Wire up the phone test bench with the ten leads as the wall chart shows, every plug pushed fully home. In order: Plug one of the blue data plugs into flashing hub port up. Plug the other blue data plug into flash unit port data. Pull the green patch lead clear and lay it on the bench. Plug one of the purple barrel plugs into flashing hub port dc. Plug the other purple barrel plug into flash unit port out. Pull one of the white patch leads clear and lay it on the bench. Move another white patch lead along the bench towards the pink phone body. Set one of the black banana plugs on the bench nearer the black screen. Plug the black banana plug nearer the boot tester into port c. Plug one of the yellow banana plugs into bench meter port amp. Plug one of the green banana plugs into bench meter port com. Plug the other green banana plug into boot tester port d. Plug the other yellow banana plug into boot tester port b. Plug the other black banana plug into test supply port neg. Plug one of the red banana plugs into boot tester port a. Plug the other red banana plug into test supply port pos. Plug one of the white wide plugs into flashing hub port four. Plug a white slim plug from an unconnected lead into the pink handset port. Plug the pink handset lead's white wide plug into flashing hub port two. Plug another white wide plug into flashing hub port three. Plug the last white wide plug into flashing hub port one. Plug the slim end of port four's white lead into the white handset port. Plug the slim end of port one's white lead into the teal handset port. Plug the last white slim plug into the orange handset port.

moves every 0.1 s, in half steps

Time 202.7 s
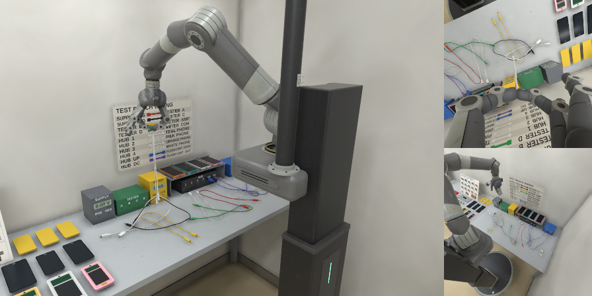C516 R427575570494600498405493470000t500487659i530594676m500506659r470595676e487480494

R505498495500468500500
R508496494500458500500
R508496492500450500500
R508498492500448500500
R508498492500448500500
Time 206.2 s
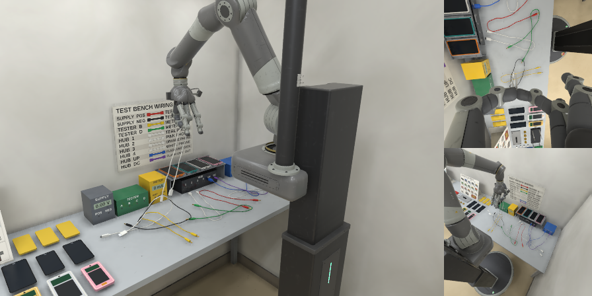C516 R461573575504600494557493418000t500487659i530594676m500506659r470595676e510463505

R542500521500494500500
R522498510
hold
R498500499501500498500
hold
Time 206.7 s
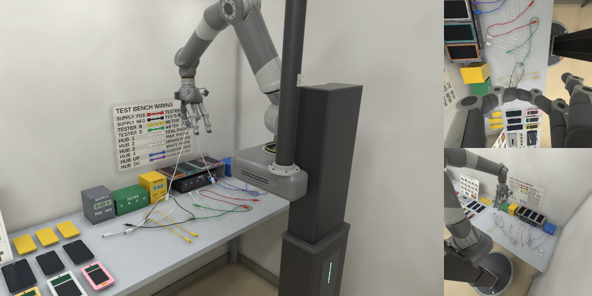C516 R467574577504600494559493420000t500487659i530594676m500506659r470595676e512462507

hold
hold
hold
hold
hold
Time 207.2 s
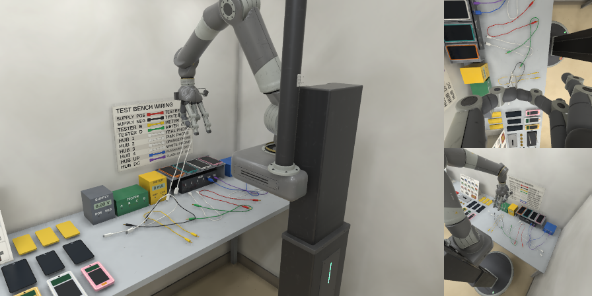C516 R467574577504600494559492420000t500487659i530594676m500506659r470595676e512462507

hold
hold
hold
hold
hold
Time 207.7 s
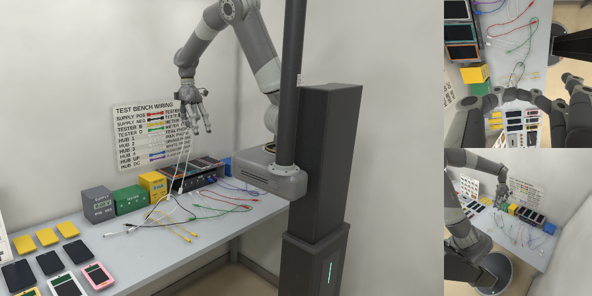C516 R467574577504600494559492420000t500487659i530594676m500506659r470595676e512462507

hold
hold
hold
hold
hold
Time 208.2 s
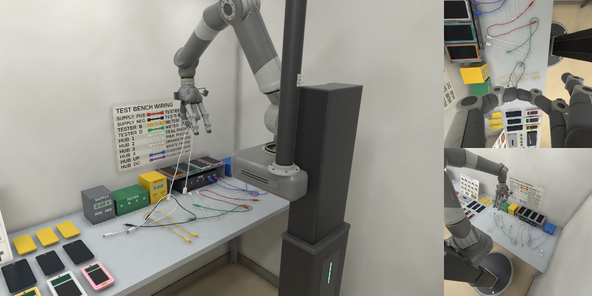C516 R467574577504600494559492420000t500487659i530594676m500506659r470595676e512462507

hold
hold
hold
hold
hold
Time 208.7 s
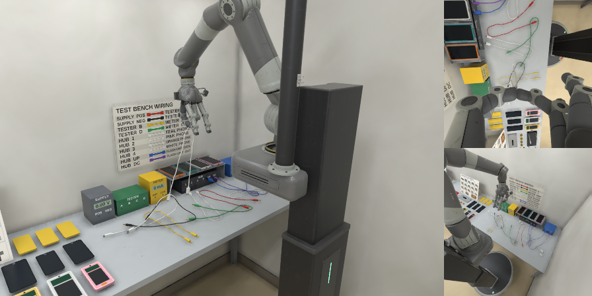C516 R467574577504600494559492420000t500487659i530594676m500506659r470595676e512462507

hold
hold
hold
hold
hold
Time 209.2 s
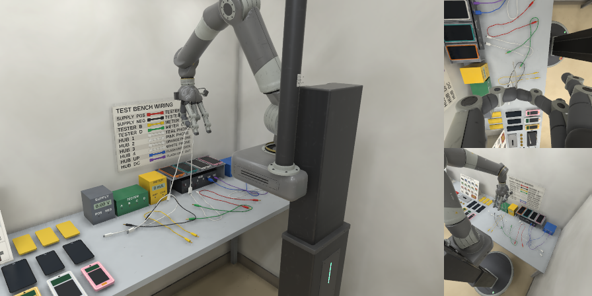C516 R467574577504600494559492420000t500487659i530594676m500506659r470595676e512462507

hold
hold
hold
hold
hold
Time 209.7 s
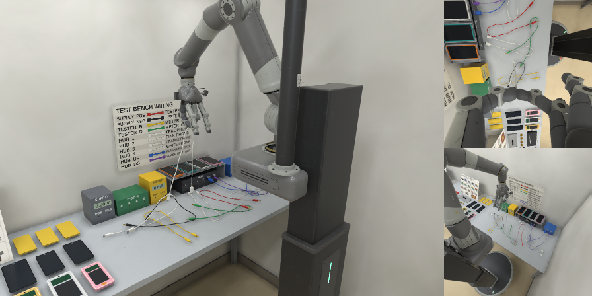C516 R467574577504600494559492420000t500487659i530594676m500506659r470595676e512462507

hold
hold
hold
hold
hold
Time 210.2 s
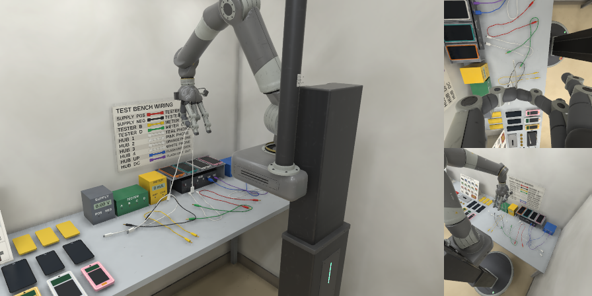C516 R467574577504600494559492420000t500487659i530594676m500506659r470595676e512462507

hold
hold
hold
hold
hold
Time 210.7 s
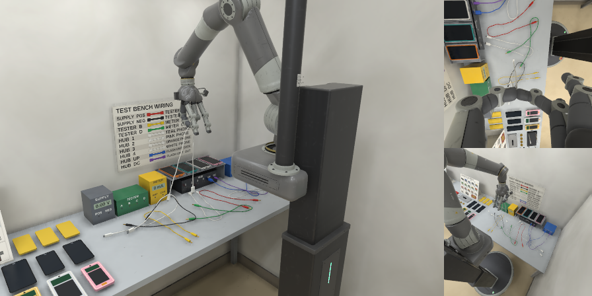C516 R467574577504600494559492420000t500487659i530594676m500506659r470595676e512462507

hold
hold
R495502497500484500500
R487504493500468500500
R484504490500456500500
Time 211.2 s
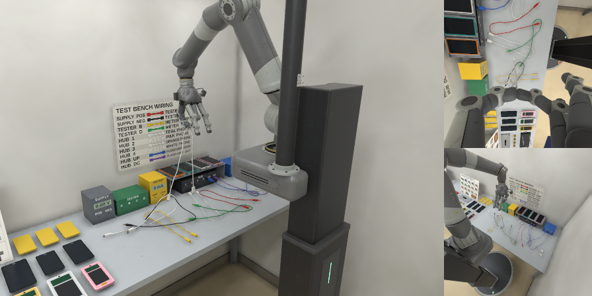C516 R466574577505600494566492425000t500487659i530594676m500506659r470595676e512462507

R483506487500448500500
R483506487500446500500
R482506489500446500500
R482506489500444500500
R481504487499444502500
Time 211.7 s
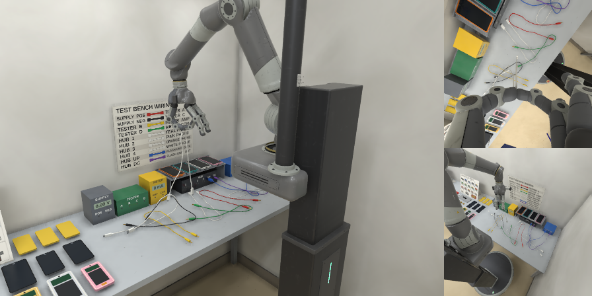C516 R461576573508600498596492472000t500487659i530594676m500505659r470595676e512462507

R481504487499446502500
R482506489502446501500
R482506489502446501500
R483506487500446500500
R483506487500446500500
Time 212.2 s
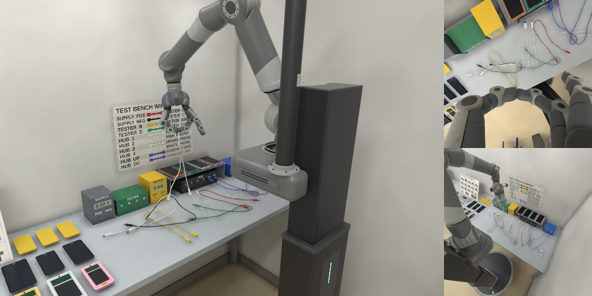C516 R455577570507600502596492525000t500487659i530594676m500505659r470595676e513462508

R482506489500446500500
R482506489500444500500
R482506489499444502500
R482504489499446502500
R482504489500446500500
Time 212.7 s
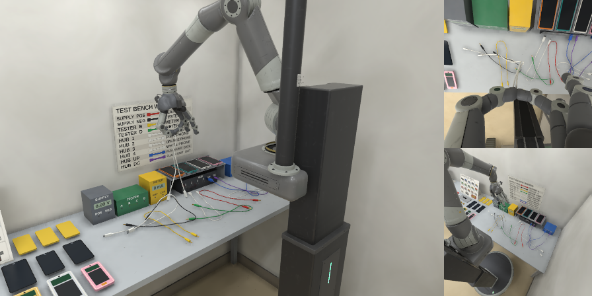C516 R451579567505600505573493568000t500487659i530594676m500505659r470595676e513462509

R482506489500446500500
R482506489500446500500
R482506489500446500500
R482504491500446500500
R484504492500454500500
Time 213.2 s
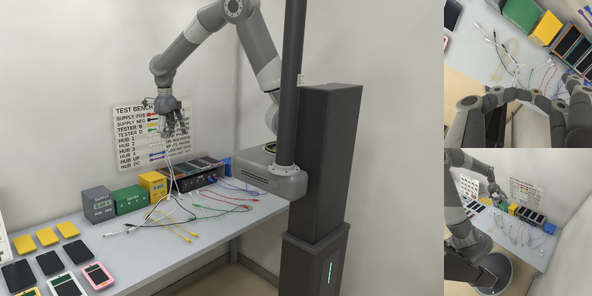C516 R445581564502600507523492597000t500487659i530594676m500505659r470595676e513462510

R486504492499464502500
R493502496499480502500
hold
R500500500
hold
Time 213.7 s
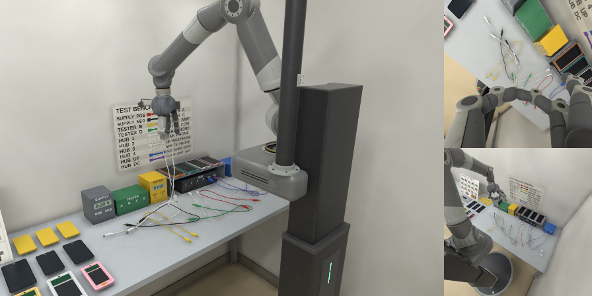C516 R443581563500600507506493600000t500487659i530594676m500505659r470595676e513462511

hold
hold
hold
hold
hold
